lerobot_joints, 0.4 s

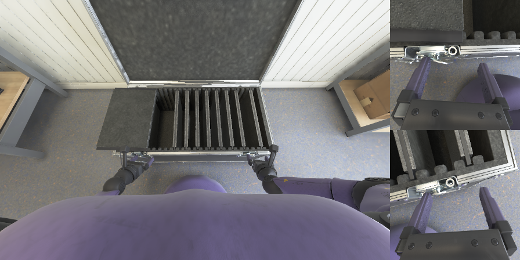R joints 36 56 -99 86 -39 -51 131, 280 -288 317, 62 -17 -76, -15 -98 9, 68. L joints -11 31 -12 85 45 -8 -14, 279 234 316, 62 -17 -76, -15 -98 10, 68. Torso joints 32. Camera 188 0 919, 36 0 -93, -1 -100 0
{"right_j1.pos": 36.4, "right_j2.pos": 55.9, "right_j3.pos": -98.5, "right_j4.pos": 86.3, "right_j5.pos": -38.8, "right_j6.pos": -51.1, "right_j7.pos": 131.2, "right_grip.pos": 100, "left_j1.pos": -11.2, "left_j2.pos": 31.4, "left_j3.pos": -12.5, "left_j4.pos": 85.5, "left_j5.pos": 44.6, "left_j6.pos": -8.5, "left_j7.pos": -14.1, "left_grip.pos": 100, "t1.pos": 32.1}

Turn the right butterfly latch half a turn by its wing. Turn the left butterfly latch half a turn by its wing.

{"right_j1.pos": 35.8, "right_j2.pos": 56.3, "right_j3.pos": -97.9, "right_j4.pos": 82.6, "right_j5.pos": -40.6, "right_j6.pos": -48.3, "right_j7.pos": 134.1, "right_grip.pos": 100, "left_j1.pos": -10.6, "left_j2.pos": 27.3, "left_j3.pos": -11.8, "left_j4.pos": 85.2, "left_j5.pos": 41.6, "left_j6.pos": -9.8, "left_j7.pos": -15.0, "left_grip.pos": 100, "t1.pos": 31.8}
